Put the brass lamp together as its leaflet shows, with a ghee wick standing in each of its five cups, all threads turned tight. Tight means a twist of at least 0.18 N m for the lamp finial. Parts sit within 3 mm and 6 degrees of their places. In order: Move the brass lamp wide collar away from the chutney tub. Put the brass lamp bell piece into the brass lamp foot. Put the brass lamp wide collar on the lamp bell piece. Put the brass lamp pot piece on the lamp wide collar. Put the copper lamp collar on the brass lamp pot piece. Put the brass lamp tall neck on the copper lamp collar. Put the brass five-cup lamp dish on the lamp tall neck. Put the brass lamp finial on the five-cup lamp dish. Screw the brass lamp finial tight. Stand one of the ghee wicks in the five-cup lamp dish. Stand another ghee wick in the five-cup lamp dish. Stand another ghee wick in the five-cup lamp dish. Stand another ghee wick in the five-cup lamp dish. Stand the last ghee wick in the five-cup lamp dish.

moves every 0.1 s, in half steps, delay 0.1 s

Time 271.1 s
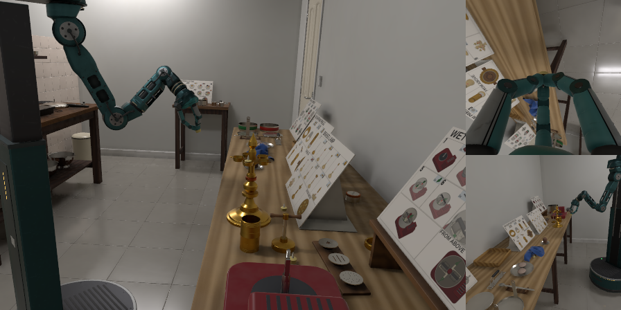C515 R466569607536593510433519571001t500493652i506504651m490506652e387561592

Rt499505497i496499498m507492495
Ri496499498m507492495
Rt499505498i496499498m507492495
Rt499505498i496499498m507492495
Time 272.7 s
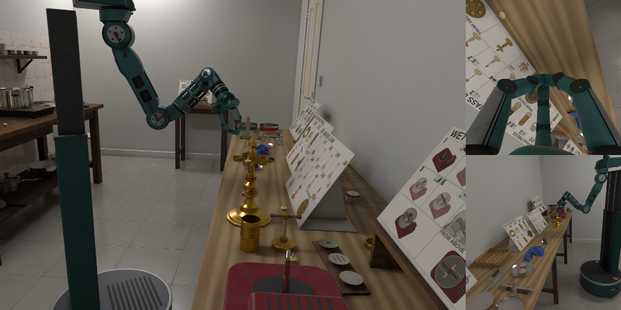C515 R515569587537593496463519591001t500493652i506504651m490506652e439561602

Rt499505497i496499498m507492495 B553496448
Rt499505497i496499498m507492495 B544496456
Ri496499498m507492495 B534497466
Rt499505498i496499498m507492495 B524498480
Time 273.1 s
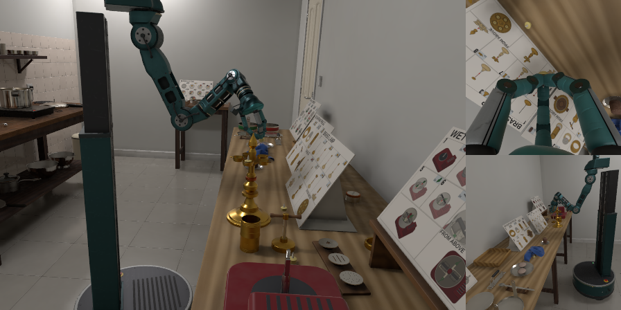C515 R533570573536593490478519596001t500493652i506504651m490506652e459561600

R494496501t499505498i496499498m507492495 B513498492
R495496503t499505498i496499498m507492495
Rt499505497i496499498m507492495
Rt499505497i496499498m507492495
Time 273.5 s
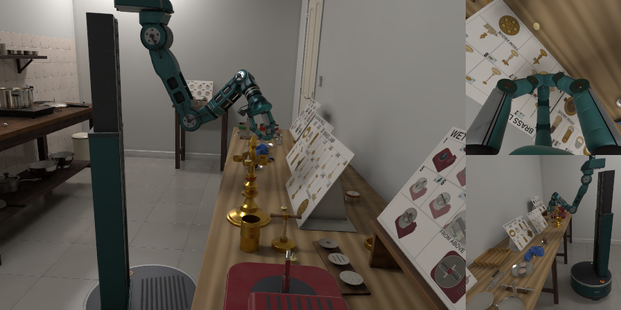C515 R537569571535593489480519596001t500493652i506504651m490506652e462561600

R500500500t499505497i496499498m507492495
Ri496499498m507492495
Rt499505498i496499498m507492495
Rt499505498i496499498m507492495
